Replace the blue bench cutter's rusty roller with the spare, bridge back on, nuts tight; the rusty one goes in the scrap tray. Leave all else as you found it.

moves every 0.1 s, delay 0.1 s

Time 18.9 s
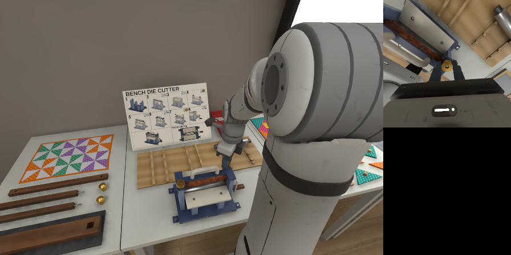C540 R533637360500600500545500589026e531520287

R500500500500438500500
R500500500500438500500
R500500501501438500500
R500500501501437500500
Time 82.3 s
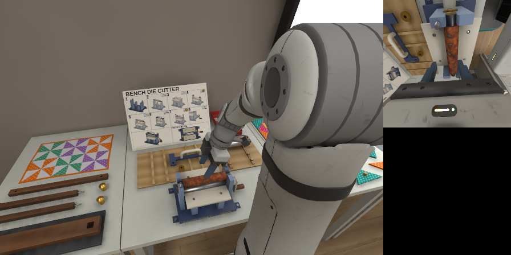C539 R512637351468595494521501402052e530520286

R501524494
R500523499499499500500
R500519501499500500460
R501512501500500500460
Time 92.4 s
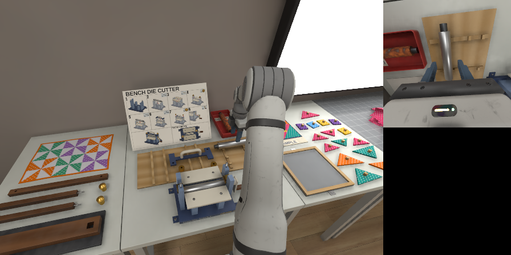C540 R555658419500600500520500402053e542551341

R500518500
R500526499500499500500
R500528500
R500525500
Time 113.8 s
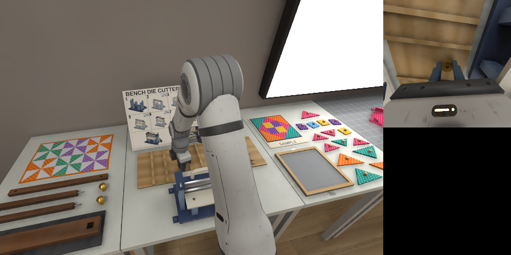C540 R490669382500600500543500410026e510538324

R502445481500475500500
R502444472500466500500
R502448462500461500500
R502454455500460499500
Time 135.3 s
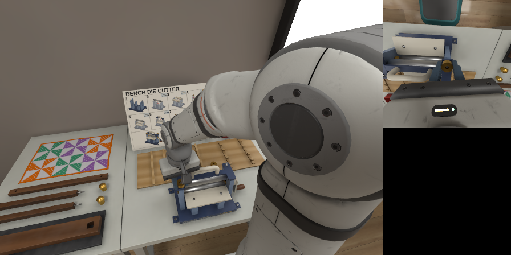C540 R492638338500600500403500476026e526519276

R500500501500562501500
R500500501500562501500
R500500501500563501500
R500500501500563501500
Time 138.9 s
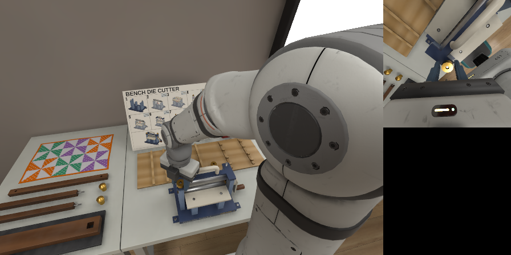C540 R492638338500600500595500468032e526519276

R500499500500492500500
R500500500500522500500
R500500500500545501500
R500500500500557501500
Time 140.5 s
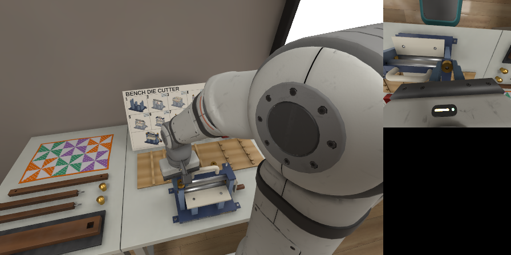C540 R493638338500600500401500487026e526519277

R500500501500562501500
R500500501500562501500
R500500501501563501500
R500500501501563501500
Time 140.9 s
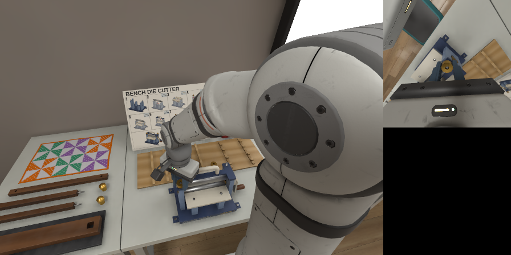C540 R492638338500600500420501561026e526519277

R500500501500563501500
R500500500500485500500
hold
hold
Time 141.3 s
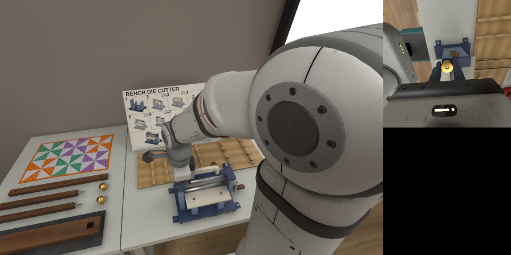C540 R492639338500600500456500590028e526519276

hold
hold
R500500500500507500500
R500500500500516500500
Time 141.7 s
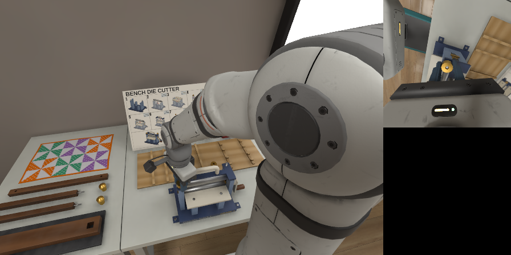C540 R492639338500600500443500582026e526519276

R500500500500521500500
R500500500500521500500
R500500500500513500500
hold
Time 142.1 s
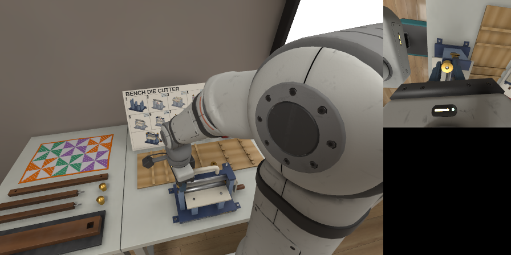C540 R492639338500600500464500593027e526519276

R500500500500502500500
hold
hold
R500500500500501500510
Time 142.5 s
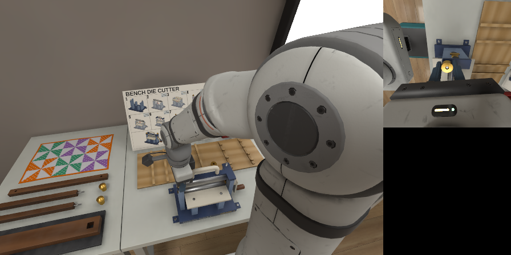C540 R492639338501600500468500595027e526519277

hold
hold
hold
R500498500500499500500
R500492500500495500500
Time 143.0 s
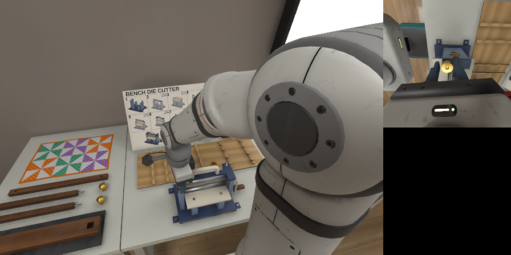C540 R492639338501600500468500595037e526519277

R500485500500489500508
R501475501500478500500
R503468504500469500500
R509469512500463500500
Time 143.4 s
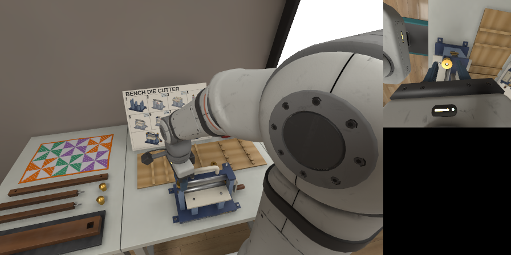C540 R492633338500600500453500588045e528519273

R516475522500460500500
R523490535500459500500
R529505543500459499500
R531518546500459499500
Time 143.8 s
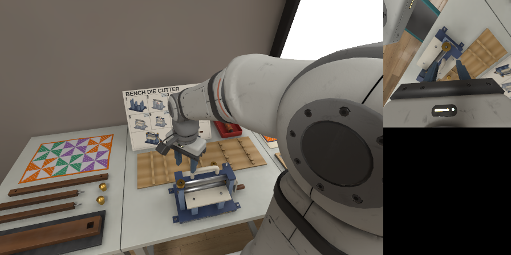C539 R498623347500600500413500549045e529519272

R531526546500459499500
R531530545500459499500
R530533544501458499500
R529535543501458500500
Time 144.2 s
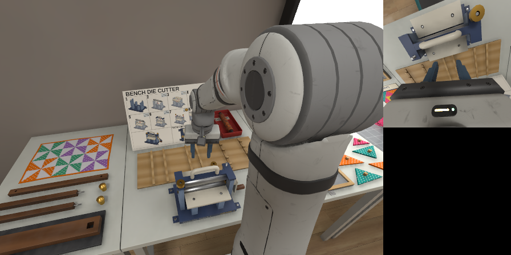C540 R513633368500600499401500485045e526523296

R528537541501460500500
R526539537501465499500
R521540530501471499500
R513535519501482499500
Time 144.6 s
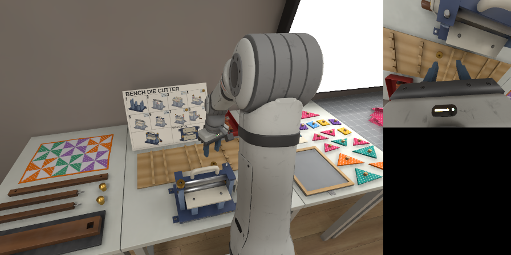C540 R524649384500600499423500436045e528531316

R506529510501491500500
R502522503
R500516500
R500509499
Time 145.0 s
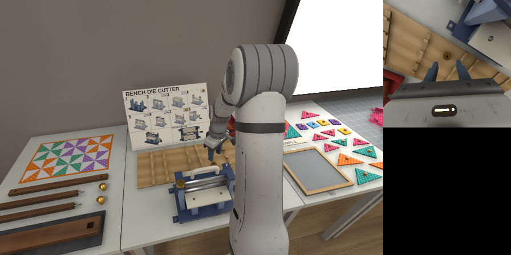C540 R527660388500600500432500427045e528535323

hold
hold
hold
R500494500500507500495
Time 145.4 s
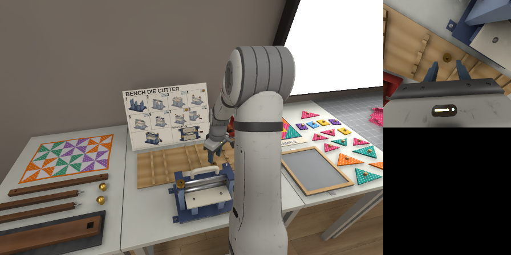C540 R527661388500600500431500427045e528535324

R500489500499516500500
R500491500500529500500
R500498499500541500500
R500506499500548500500
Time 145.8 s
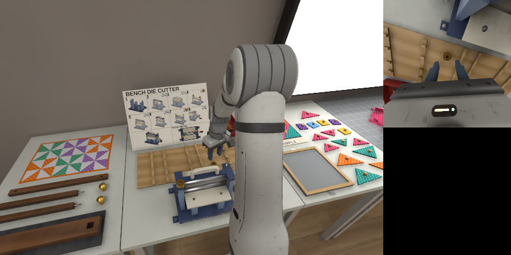C540 R527659388500600500413500451040e528534322

R500513499500549500500
R500516500500541500500
R500517500500531500500
R500519500500518500500
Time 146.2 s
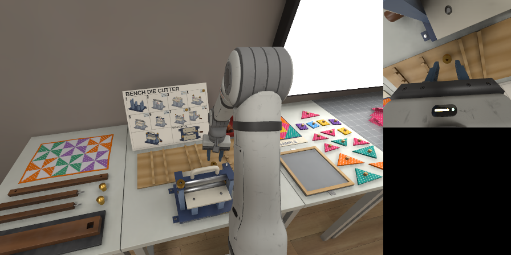C540 R527664387500600500401501512040e528536325

R500521499
R500521500500501500500
R501517500500500500460
R500510500
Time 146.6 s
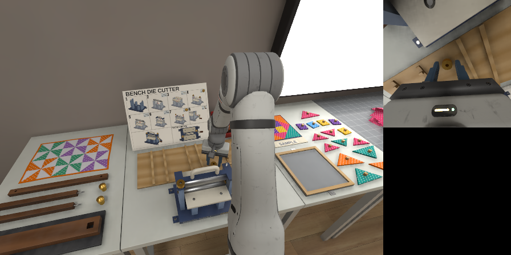C540 R527672387501600500403501523040e528540330

hold
hold
hold
hold
R500492500
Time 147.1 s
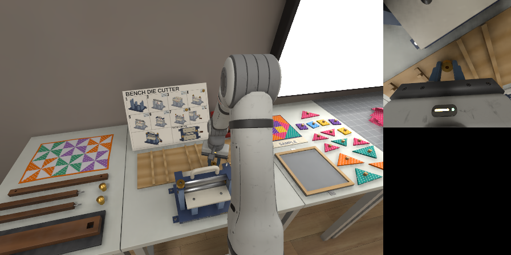C540 R527674387501600500403501523027e528541332

R501484500500499500500
R501476499500492500500
R500471498500483500500
R500469497500470500500
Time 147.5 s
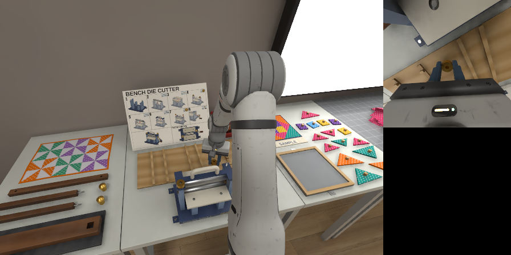C540 R527667387501600500401501515027e528537326

R501469495500460500500
R502470493500454500500
R502471492500451500500
R502471490499450500500
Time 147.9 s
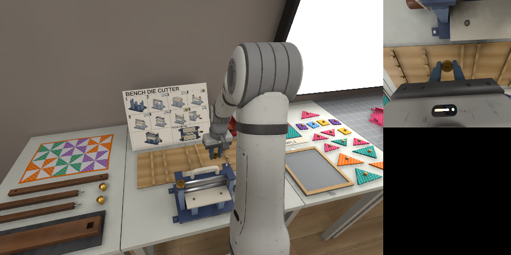C540 R527656385500600500406500466027e529532319

R503472489499450499500
R503472487500450499500
R503473485500450500500
R504474484500450500500
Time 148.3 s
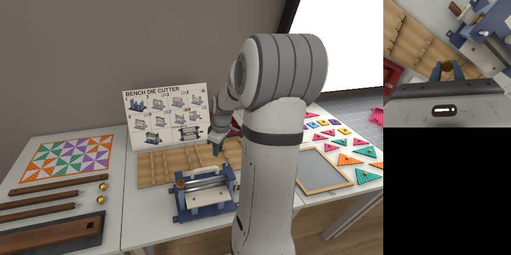C540 R528644381501600500452500412027e529527308

R504475483500450500500
R504476482500450500500
R505476481499451499500
R505477480499451499500
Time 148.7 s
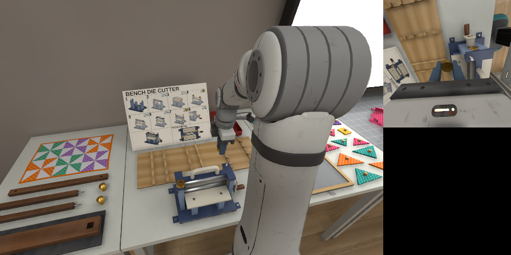C540 R530633374500600500522500402027e530523297

R505479479500450500500
R506483478500452500500
R506490478500456500500
R504504483499467500500
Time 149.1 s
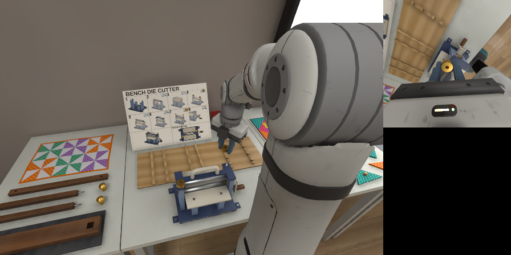C540 R532625365500600500580500440027e530520285

R502516489499479500500
R501520495500490500500
R500516498
R500508499
